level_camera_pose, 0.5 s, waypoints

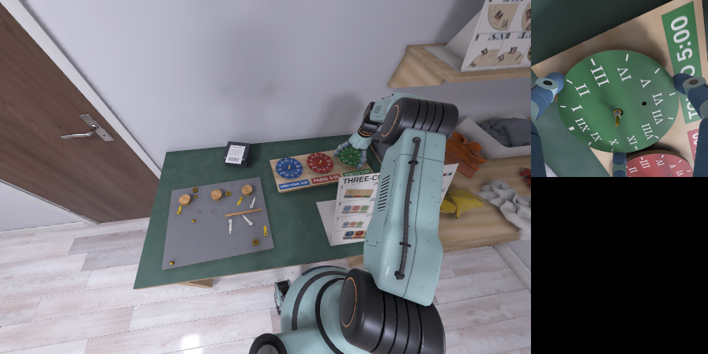R 428 676 588, 0 100 0, -65 0 -76, 125, tips 0 -72 147, 61 35 147, -60 35 147. Base. Head -7 56. Camera 734, 0 83 56, 100 0 0
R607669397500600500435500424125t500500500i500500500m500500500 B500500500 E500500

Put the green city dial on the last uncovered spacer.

R607672397500600500435500424110t500514502i480490502m519490502
